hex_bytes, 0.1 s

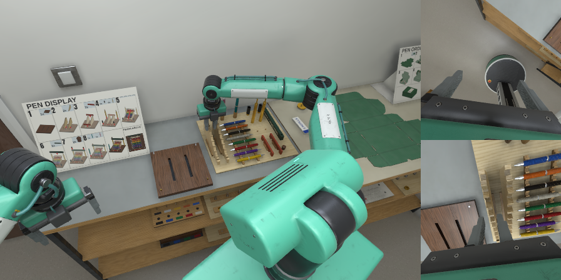R 29 785 768, 0 100 0, 96 0 29, 24. L -303 583 246, 0 100 0, 78 0 63, 110. Camera 915, 3 75 66, 100 -4 0

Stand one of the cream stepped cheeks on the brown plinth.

802801870800800800C76800800800800800800000
